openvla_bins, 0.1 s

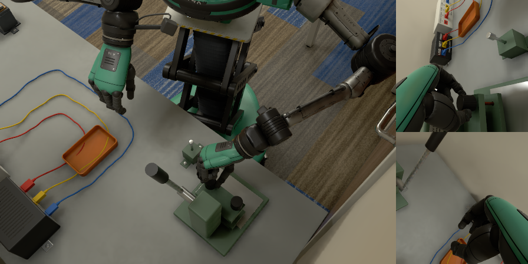R -156 -65 819, 4 49 87, -35 82 -45, 13, tips 15 27 124, 15 66 125, 6 43 75, -10 40 67, -21 39 60. L 30 117 911, -14 81 56, 97 22 -8, 10, tips 12 -29 124, 16 -64 125, 7 -44 67, -10 -40 60, -21 -40 55. Base. Camera 958, -4 -49 -87

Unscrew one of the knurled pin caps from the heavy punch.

128 128 128 128 128 128 34 128 128 128 128 128 128 128 128 128 128 128 128 128 128 128 128 128 128 127 114 101 0 128 133 130 127 123 131 128 128 128 128 128 128 128 128 127 128 128 128
